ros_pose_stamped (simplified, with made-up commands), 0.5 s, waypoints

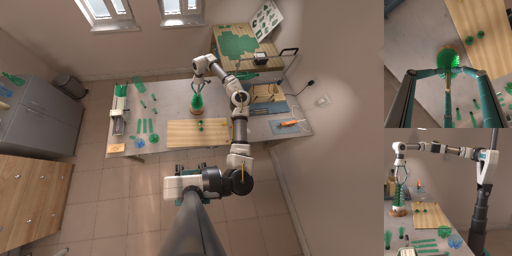R 711 -99 259, 0 0 -100, -53 85 0, 17, tips 0 -15 198, 14 8 199, -12 7 199. Base. Camera 46 -10 1154, 37 -2 -93, -7 -100 0
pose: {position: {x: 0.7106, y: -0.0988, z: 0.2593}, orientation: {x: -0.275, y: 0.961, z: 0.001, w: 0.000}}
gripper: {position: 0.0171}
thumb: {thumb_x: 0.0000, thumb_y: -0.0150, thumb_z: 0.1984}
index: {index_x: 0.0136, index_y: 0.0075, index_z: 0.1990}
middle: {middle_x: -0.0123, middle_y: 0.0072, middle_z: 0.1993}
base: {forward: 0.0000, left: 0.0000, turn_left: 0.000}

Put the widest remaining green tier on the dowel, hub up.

pose: {position: {x: 0.7103, y: -0.0987, z: 0.2602}, orientation: {x: -0.275, y: 0.961, z: 0.001, w: 0.000}}
gripper: {position: 0.0242}
thumb: {thumb_x: 0.0000, thumb_y: -0.0193, thumb_z: 0.1988}
index: {index_x: 0.0176, index_y: 0.0099, index_z: 0.1992}
middle: {middle_x: -0.0157, middle_y: 0.0092, middle_z: 0.1996}
base: {forward: 0.0000, left: 0.0001, turn_left: 0.000}
